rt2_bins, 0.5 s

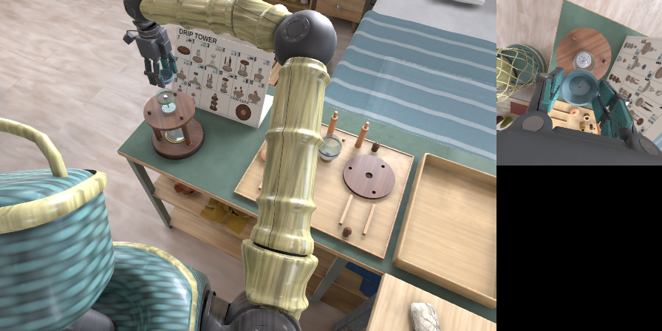R 801 91 352, -2 -1 -100, 92 -39 -1, 61. Camera 1 -215 1065, 54 3 -84, 3 -100 -2

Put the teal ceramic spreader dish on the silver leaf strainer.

0 137 144 88 128 128 128 139
